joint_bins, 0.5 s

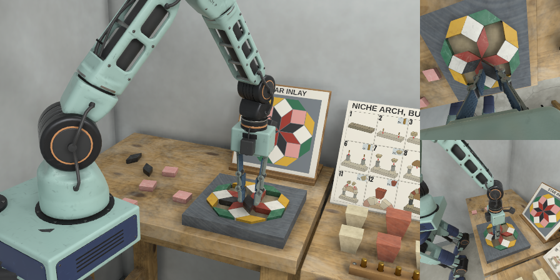R joints 36 32 17 114 -15 37 -20, 442 -165 72, -1 0 -100, 20 -98 0, 28. Torso joints 329. Base. Camera -520 -667 652, 78 51 -37, 55 -83 2

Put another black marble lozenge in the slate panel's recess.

126 132 126 128 126 123 130 45 128 128 128 128
